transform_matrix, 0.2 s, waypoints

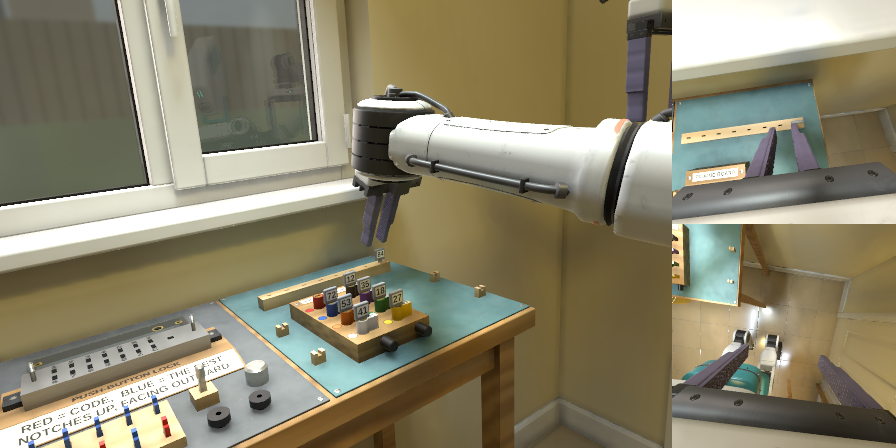R 304 -205 1145, 0 0 -100, 0 -100 0, 128. L 673 93 941, 41 0 -91, 1 -100 0, 27. Base. Camera -37 627 1174, 83 -52 -22, -55 -83 -9
right matrix: 1.000 0.000 0.001 0.304 0.000 -1.000 -0.001 -0.205 0.001 0.001 -1.000 1.145; gripper: 0.128
left matrix: 0.910 0.005 0.414 0.673 0.007 -1.000 -0.002 0.093 0.414 0.005 -0.910 0.941; gripper: 0.027
base: 0.000 0.000 0.000

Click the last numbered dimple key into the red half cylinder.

right matrix: 1.000 0.000 0.000 0.303 0.000 -1.000 0.001 -0.205 0.000 -0.001 -1.000 1.145
left matrix: 0.905 0.010 0.424 0.691 0.011 -1.000 0.000 0.070 0.424 0.005 -0.906 0.932
base: 0.000 0.000 0.001
